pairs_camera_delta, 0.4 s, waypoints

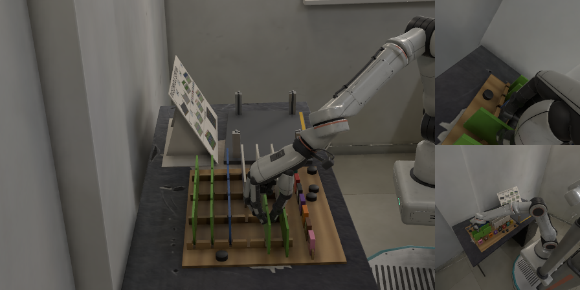R 130 181 1545, -3 90 43, -100 -3 -1, 1, tips 21 55 176, 33 77 178, 9 77 178, -14 57 92, -30 56 83. Base. Camera 941, -3 -90 -43

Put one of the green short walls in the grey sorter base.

position x=-2 y=-48 z=-23 rotation rx=+0.4 ry=-0.2 rz=+0.3 grip=-1 thumb thumb_x=+3 thumb_y=+26 thumb_z=-10 index index_x=-2 index_y=-13 index_z=-5 middle middle_x=-1 middle_y=-12 middle_z=-6 ring ring_x=+0 ring_y=+0 ring_z=-7 little little_x=+1 little_y=+2 little_z=-5 | base forward=+0 left=+0 turn_left=+0.0
